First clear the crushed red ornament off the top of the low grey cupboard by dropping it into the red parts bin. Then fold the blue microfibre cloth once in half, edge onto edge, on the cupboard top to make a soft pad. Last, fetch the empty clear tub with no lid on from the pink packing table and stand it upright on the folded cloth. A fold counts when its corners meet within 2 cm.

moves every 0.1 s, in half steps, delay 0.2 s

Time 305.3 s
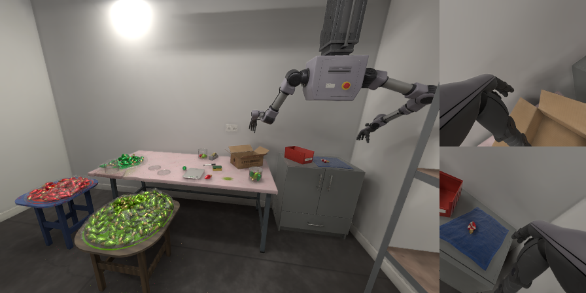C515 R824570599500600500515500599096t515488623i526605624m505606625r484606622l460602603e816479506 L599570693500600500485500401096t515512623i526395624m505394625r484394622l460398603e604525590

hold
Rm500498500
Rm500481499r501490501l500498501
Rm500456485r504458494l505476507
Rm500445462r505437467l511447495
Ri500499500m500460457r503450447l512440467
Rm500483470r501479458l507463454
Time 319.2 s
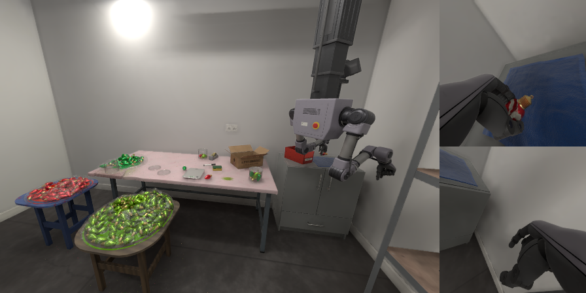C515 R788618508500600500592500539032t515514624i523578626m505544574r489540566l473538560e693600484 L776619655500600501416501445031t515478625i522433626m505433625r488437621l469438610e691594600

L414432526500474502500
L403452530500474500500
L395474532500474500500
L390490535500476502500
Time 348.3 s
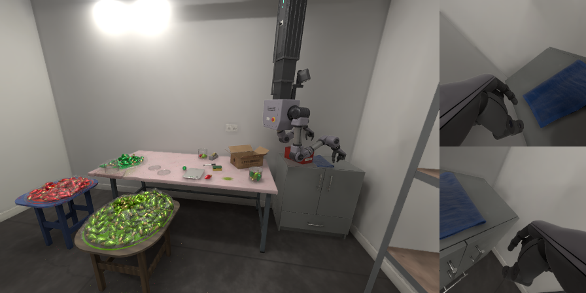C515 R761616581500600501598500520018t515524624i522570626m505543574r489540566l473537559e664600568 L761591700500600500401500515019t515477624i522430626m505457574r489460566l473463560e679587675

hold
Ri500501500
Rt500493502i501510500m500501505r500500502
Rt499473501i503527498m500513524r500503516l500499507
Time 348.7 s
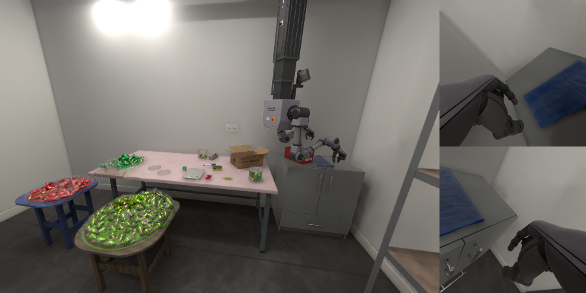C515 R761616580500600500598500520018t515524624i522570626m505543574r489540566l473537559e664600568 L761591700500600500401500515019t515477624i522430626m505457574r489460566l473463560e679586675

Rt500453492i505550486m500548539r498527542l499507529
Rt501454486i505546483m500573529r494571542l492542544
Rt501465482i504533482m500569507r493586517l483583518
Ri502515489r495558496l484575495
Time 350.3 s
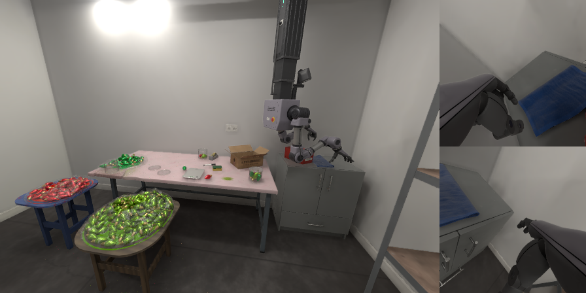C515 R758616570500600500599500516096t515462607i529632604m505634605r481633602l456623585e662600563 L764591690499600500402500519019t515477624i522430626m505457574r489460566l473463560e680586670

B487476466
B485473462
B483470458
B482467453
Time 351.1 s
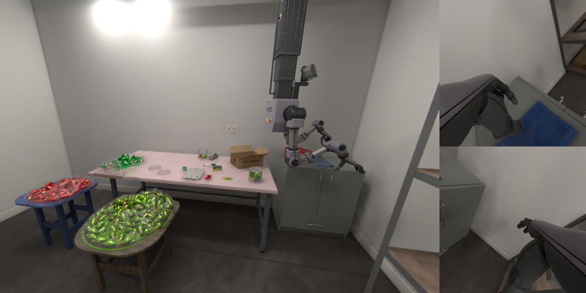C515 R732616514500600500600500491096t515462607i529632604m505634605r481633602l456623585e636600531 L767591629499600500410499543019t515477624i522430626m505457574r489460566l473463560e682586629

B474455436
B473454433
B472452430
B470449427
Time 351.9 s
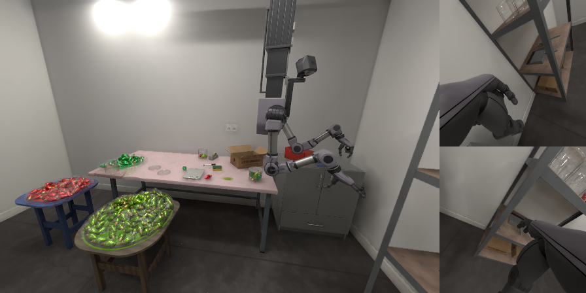C515 R669616446500600500589500455096t515462607i529632604m505634605r481633602l456623585e590600499 L744591540499600500432499574019t515477624i522430626m505457574r489460566l473463560e667586576

B466443418
B465443417
B464441414
B463439411
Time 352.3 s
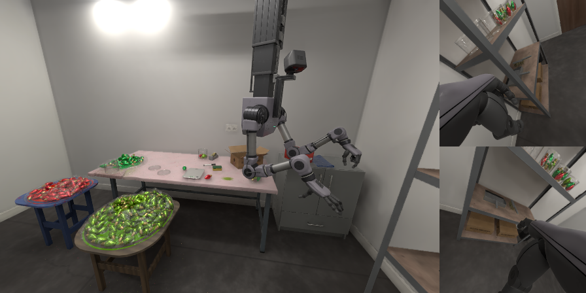C515 R610616414500600500574500432096t515462607i529632604m505634605r481633602l456623585e543600486 L708591484500600501455499589019t515477624i522430626m505457574r489460566l473463560e639586536

B463440412
L500500502498498500500 B462440412
B462439411
B462438409
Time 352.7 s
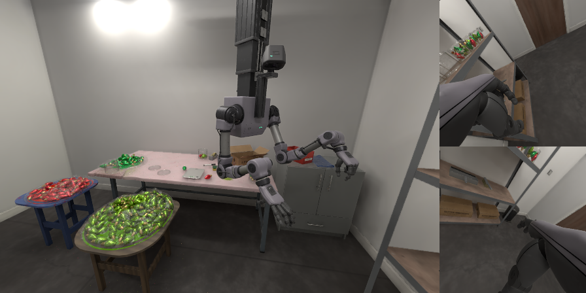C515 R547616400500600500553500416096t515462607i529632604m505634605r481633602l456623585e502600486 L660591442500600500479500598019t515477624i522430626m505457574r489460566l473463560e607586510

B462438410
B462438410
B463439412
B463440412
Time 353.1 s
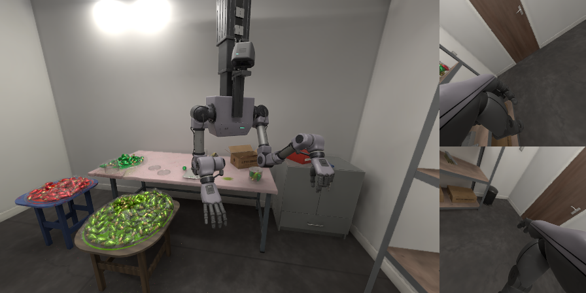C515 R489616401500600500532500405096t515462607i529632604m505634605r481633602l456623585e470600494 L608591416500600500502500600019t515477624i522430626m505457574r489460566l473463560e578586496

B462440411
B464441414
B464441414
B465443417
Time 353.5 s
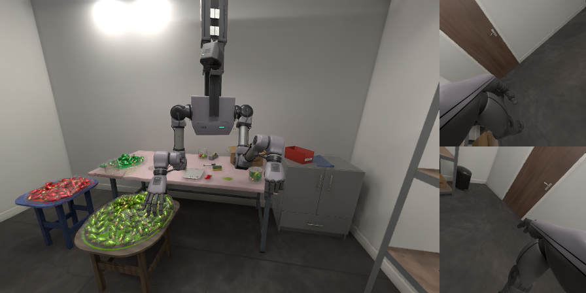C515 R428616419500600500507500400096t515462607i529632604m505634605r481633602l456623585e433600513 L547591402500600500527500596019t515477624i522430626m505457574r489460566l473463560e538586487

B466443418
B467445421
B468446422
B468447423
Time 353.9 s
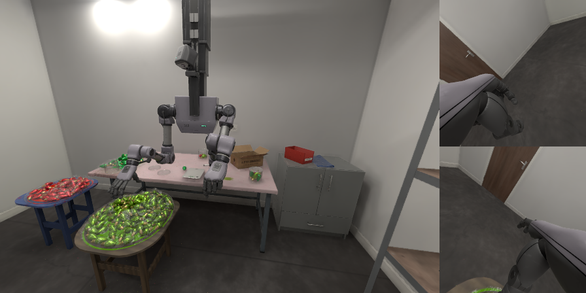C515 R375616449500600500482500402096t515462607i529632604m505634605r481633602l456623585e403600540 L487591404500600500550500587019t515477624i522430626m505457574r489460566l473463560e498586489

B470450427
B471452430
B472453432
B474456436
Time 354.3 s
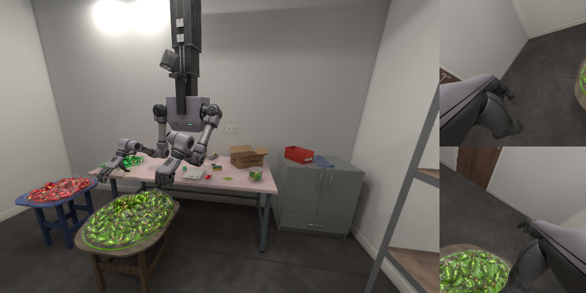C515 R336616487500600500461500408096t515462607i529632604m505634605r481633602l456623585e383600569 L435591418500600500568500573019t515477624i522430626m505457574r489460566l473463560e464586499

B475457438
B477460443
B479462446
B481465450
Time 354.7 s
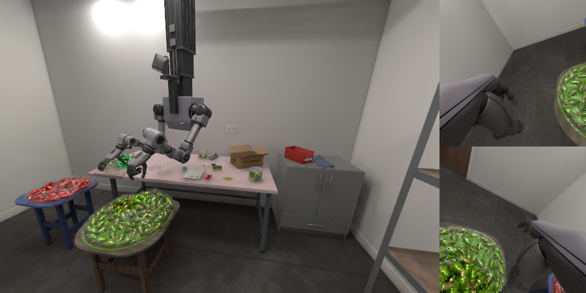C515 R309616525500600500444500417096t515462607i529632604m505634605r481633602l456623585e371600598 L393591439500600500581500559019t515477624i522430626m505457574r489460566l473463560e437586513

B482468454
B483470457
B485473461
B487475465
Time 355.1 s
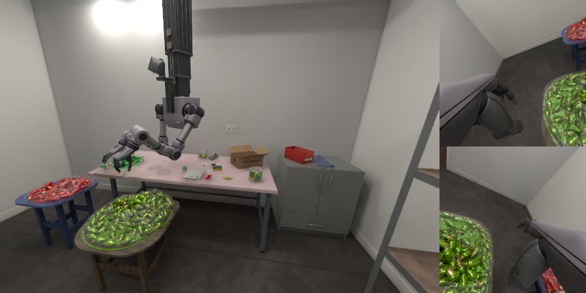C515 R293616561500600500432500427096t515462607i529632604m505634605r481633602l456623585e365600627 L362591463500600500589500546019t515477624i522430626m505457574r489460566l473463560e415586531

B488478470
B490481474
B491485478
B493488482
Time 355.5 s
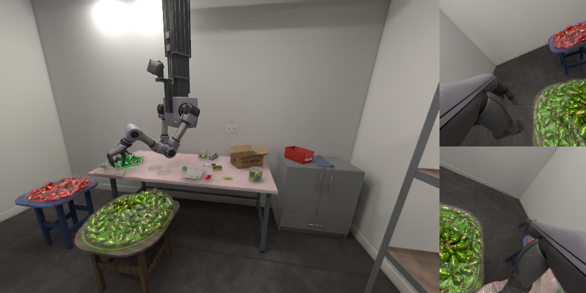C515 R286616583500600500425500434096t515462607i529632604m505634605r481633602l456623585e364600641 L346591479500600500593500537019t515477624i522430626m505457574r489460566l473463560e404586542

B495491487
B497494492
B499497496
hold
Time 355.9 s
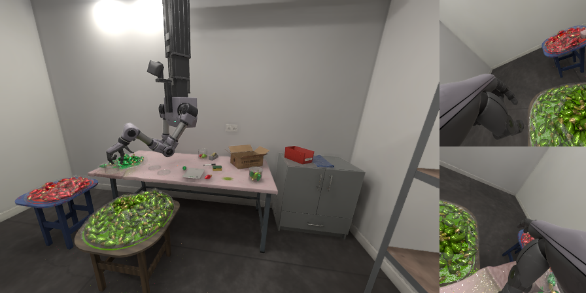C515 R284616592500600500423500437096t515462607i529632604m505634605r481633602l456623585e364600647 L340591486500600500594500533019t515477624i522430626m505457574r489460566l473463560e401586546

hold
hold
hold
R482502506500502500500i500498502m500497502r500496503l501497504
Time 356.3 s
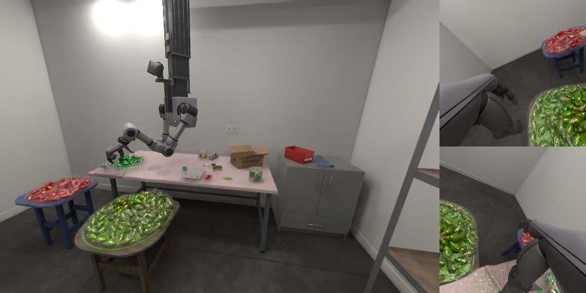C515 R284616593500600500422500437096t515462607i529632604m505634605r481633602l456623585e364600648 L339591486500600500594500533019t515477624i522430626m505457574r489460566l473463560e400587547

R464504515500506500500t500504503i499494506m500494506r501493506l501495506
R441508524500508500500t500507506i499491508m500491508r501490508l501495506
R428510531500510500500t500508508m500495505r501495505l501496504
R416512537500512500500t500504502i499495504m500495504r501495504
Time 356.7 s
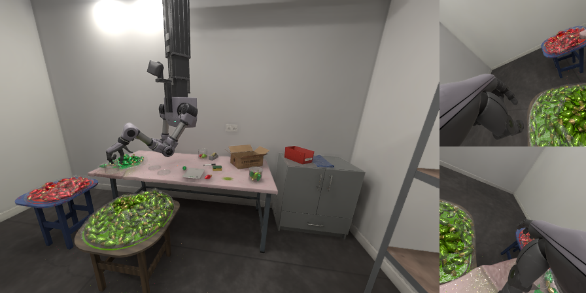C515 R277617596500600500420501440096t515466609i528627610m505628611r482626608l457618590e357599654 L339591486500600500594500533019t515477624i522430626m505457574r489460566l473463560e400587547

R410512537500512502500t500502502i500497503m500496503
R408514537500512502500t499503502i500501500m500499500
R410512537500512502500t499508505i500498501m500499500
R419510533500512500500t500501501m500499501
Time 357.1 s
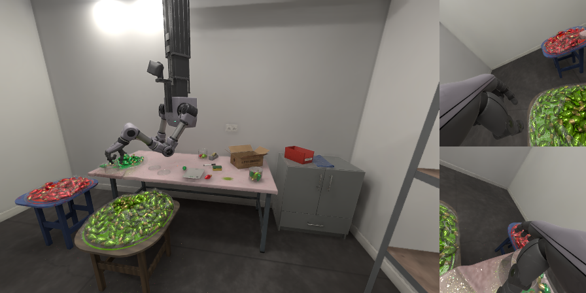C515 R261619603500600501416501446096t515470614i528622614m505623615r482622612l457616593e344596663 L339591486500600500594500533019t515477624i522430626m505457574r489460566l473463560e400587547

R428510529500512500500t500503501i500496502m500498501
R439510525500510502500t500508503i500494503m500497501
R450508522500508502500t500497499i500501500m500500501
R471504512t500497499i500502499m500501500
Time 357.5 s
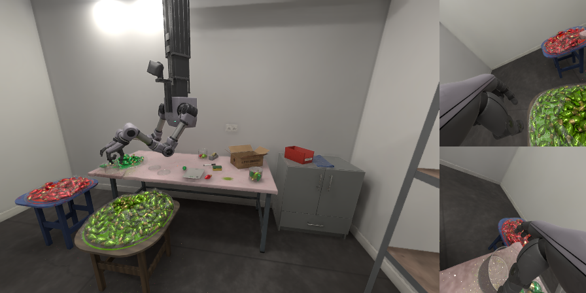C515 R244621610501600500412501453096t515475616i527619615m505621615r482622612l457616593e331590667 L339591486500600500594500533019t515477624i522430626m505457574r489460566l473463560e400587547

Rt500503502i500499501m500499501
R500500500t500497499i500501500m500499500
Rm500500501
Rm500501500
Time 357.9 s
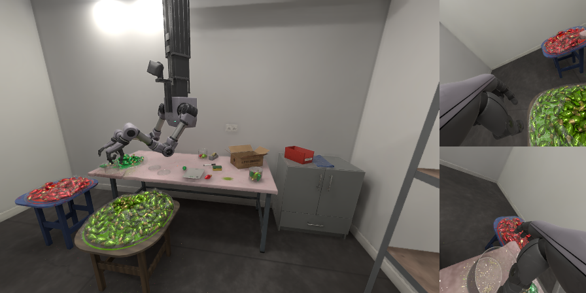C515 R239622612500600500410500456096t515477618i527618616m505620616r482622612l457616593e328588668 L339591486500600500594500533019t515477624i522430626m505457574r489460566l473463560e400587547

Ri500501499
R500512500t500499499
R500534498
R500554498
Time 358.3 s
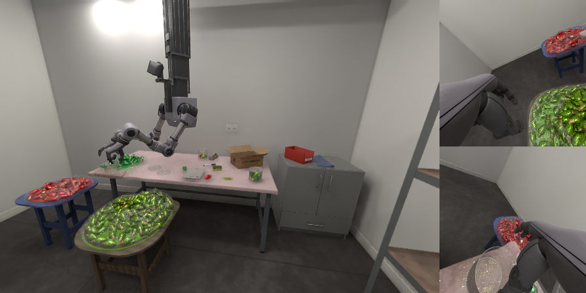C515 R239623612500600500410500456096t515472616i528620615m505621616r482622612l457616593e328588667 L339591486500600500594500533019t515477624i522430626m505457574r489460566l473463560e400587547

R500564498
R500566500
R500560500
R502548500
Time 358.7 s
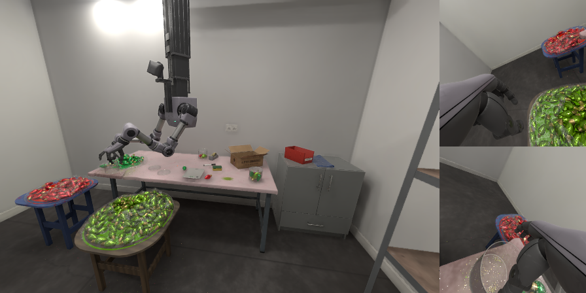C515 R239635612500600500410500455096t515472616i528621615m505621616r482622612l457616593e331591664 L339591486500600500594500533019t515477624i522430626m505457574r489460566l473463560e400587547

R500540500
R500526500
R500512498
R500504500
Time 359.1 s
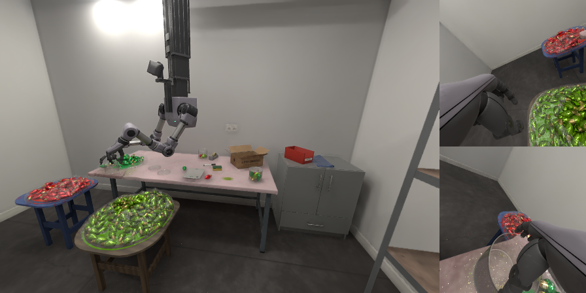C515 R239644612500600500410501455096t515471615i528621615m505621616r482622612l457616593e332592662 L339591486500600500594500533019t515477624i522430626m505457574r489460566l473463560e400587547

hold
hold
Rt501500500i500497502m500496502r500497503l501497503
Ri499495504m500494504r501495504l501496504
Rr501495504l501496504
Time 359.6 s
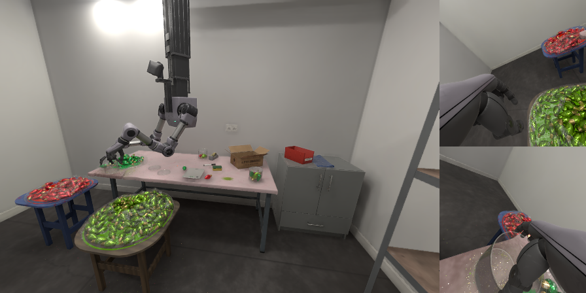C515 R239644612501600500410501455096t515471615i528620615m505621616r482621612l457616593e332592661 L339591486500600500594500533019t515477624i522430626m505457574r489460566l473463560e400587547

Ri499495503m500495503r501494504l501495504
Rt500501500i499494503m500495503r501494503l501495503
Ri499494503m500495503r501494503l501495503
Ri500501500m500496503r501494503l501495503
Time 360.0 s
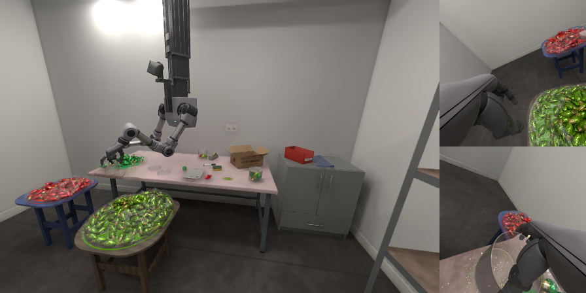C515 R239644612500600500410501455096t515470614i527614619m505614621r483614617l459610598e332592661 L339591486500600500594500533019t515477624i522430626m505457574r489460566l473463560e400587547

Rt500501501m500495503l501496503
Rt500502502i500499501m500500499r500497502
Rt500505503i500494502m500499499
Rt500508504m500498500l500499501
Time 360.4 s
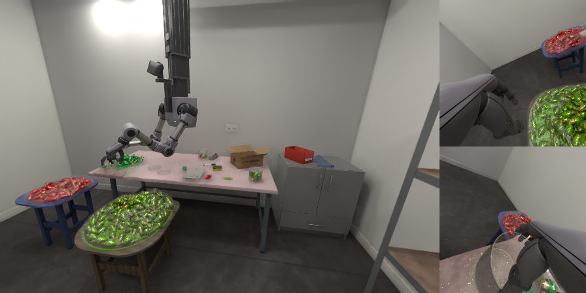C515 R239644612500600500410500455096t515470615i527614620m505611623r484607621l460603602e332592661 L339591486500600500594500533019t515477624i522430626m505457574r489460566l473463560e400587547

Rt499506503
Rt499505502i500497501m500497501r500498500l500498501
Ri500496502m500497501
Ri500496502
Ri500495502m500496501r500499500
Ri500495502m500496501r500498500l500499501
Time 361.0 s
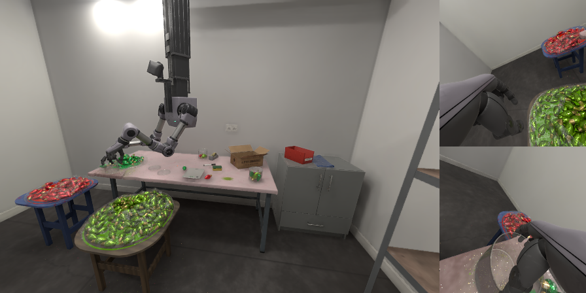C515 R239644612500600500410500456096t515477618i526609622m505608624r484605622l461601604e332592661 L339591486500600500594500533019t515477624i522430626m505457574r489460566l473463560e400587547

Ri500495502
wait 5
R502484500t500502501i500496501m500497501r500498501
R502464500
R500440502i501497501
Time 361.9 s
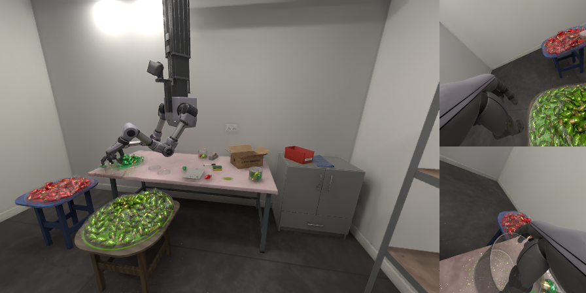C515 R239644612500600500410500456096t515477618i526608622m505607624r484604621l461600604e332592662 L339591486500600500594500533019t515477624i522430626m505457574r489460566l473463560e400587547

R499424504500502500500
R500412508500504500500
R503406515500506500500
R505402522500510500500i501497502
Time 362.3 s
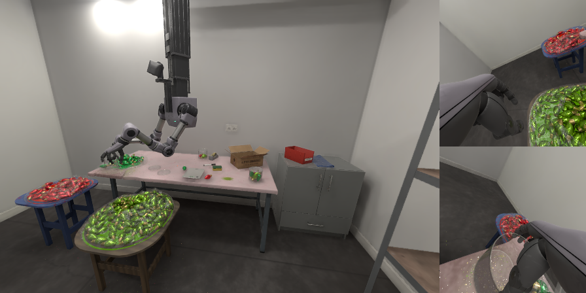C515 R239633613500600500410500456096t515477618i526608622m505607625r484603622l461600604e331590665 L339591486500600500594500533019t515477624i522430626m505457574r489460566l473463560e400587547

R507404526500512498500i501497502
R508404528500512498500i501496502
R508408530500512500500i501495502r499500500
R508408530500514500500i501495502
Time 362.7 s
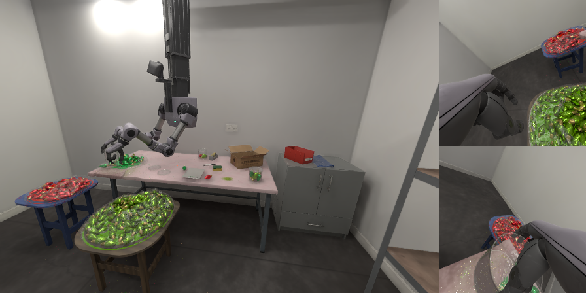C515 R240612617500600500407500462096t515477618i526609622m505607625r484603622l461600604e326585674 L339591486500600500594500533019t515477624i522430626m505457574r489460566l473463560e400587547

R508406528500514498500i501495501
R507412526500512498500i501495502
R505424524500510500500i501495501
R505434522500508500500t499503501i501496501
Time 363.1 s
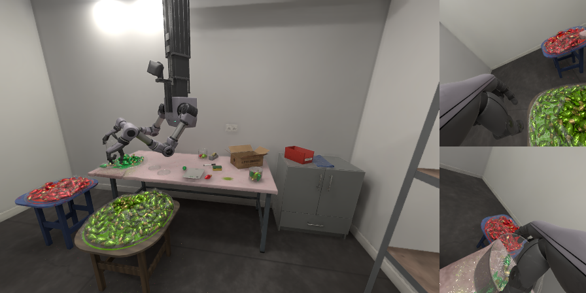C515 R243590624500600500404500473096t515477618i526609623m505606625r484603622l461600604e316571689 L339591486500600500594500533019t515477624i522430626m505457574r489460566l473463560e400587547

R504446517500508498500i501496501
R502466511i501497501m499498501
Ri501497501m499498501
Rt500503502i501496502m499496501l500499500
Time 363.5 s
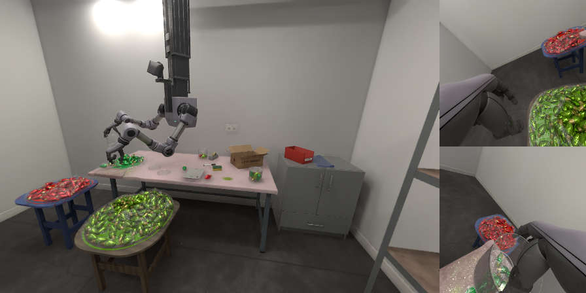C515 R244578627500600500402500478096t515478618i526608623m505607625r484603622l461600604e312559697 L339591486500600500594500533019t515477624i522430626m505457574r489460566l473463560e400587547

Ri501496502m499496501
R500500500i501496502m499496501r500499500
Ri501494502m499496501 B498502498
Ri501494502 B495504495
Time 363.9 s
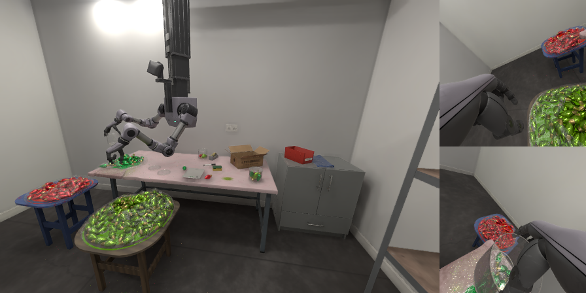C515 R244577628500600500402501479096t515477618i526609622m505607625r484603622l461599605e311557698 L339591486500600500594500533019t515477624i522430626m505457574r489460566l473463560e400587547

Ri501494502m499496500 B491507492
Ri501495502m499496500r500498500 B487510488
Ri502495502m499496501 B483514484
Ri502494502m499497501 B480517481
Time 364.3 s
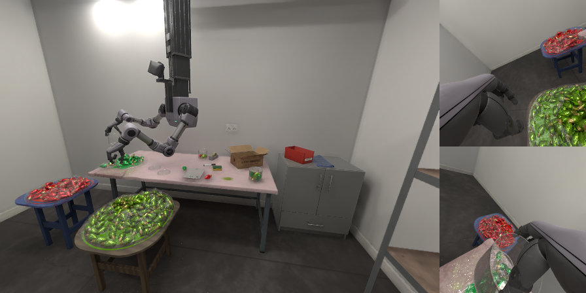C515 R247576631500600500402500481096t515477618i526609622m505607625r484603622l461599604e317557701 L340591488500600500595500531019t515477624i522430626m505457574r489460566l473463560e403586547

Ri502494502m499497501r500498501 B477519478
Ri502494502m499496500 B473522475
Ri502495502m499496501 B470525472
Ri502495502m499496501r500499500 B467528469
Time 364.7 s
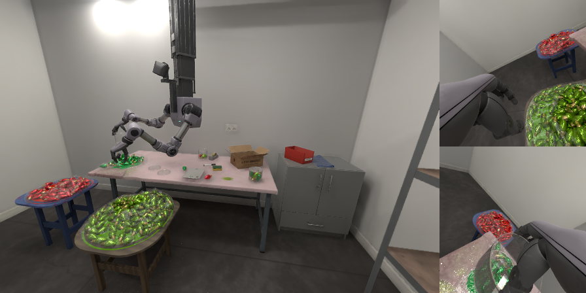C515 R258576639500600500401500486096t515477618i526609623m505607625r484603622l461599604e330557705 L343591492500600500596500527019t515477624i522430626m505457574r489460566l473463560e409586548

Ri502495502m499497501 B464531465
Ri502494502m499497500 B461533462
Ri502494502m499497500 B458536459
Ri502494502m499497500 B456539457
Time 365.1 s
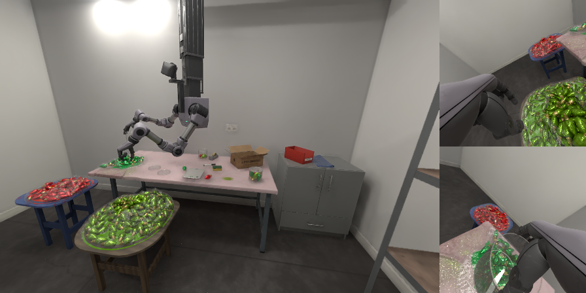C515 R279576654501600500400501494096t515477618i526610622m505607626r484603622l461599604e356557712 L351591499500600500598500518019t515477624i522430626m505457574r489460566l473463560e420586549

Ri502495502m499496501 B455540456
Ri502495502m499496501 B451542453
Ri502495502m499496501 B449544451
Ri502494502m499497500 B448545450
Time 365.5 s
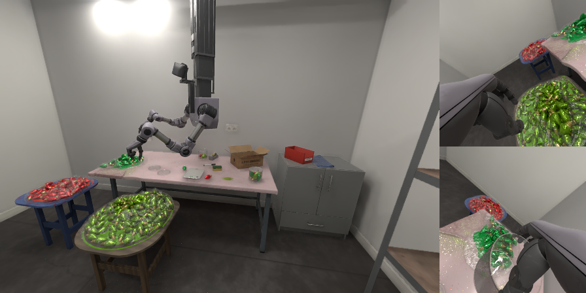C515 R309576670500600500400500507096t515477618i526609622m505607625r484603622l461599604e393557719 L361591507500600500600500505019t515477624i522430626m505457574r489460566l473463560e436586548

Ri502494502m499497500 B447547449
Ri502494502m499497500 B445548447
Ri502495502m499496501 B444549445
Ri502495502m499496501 B443550444
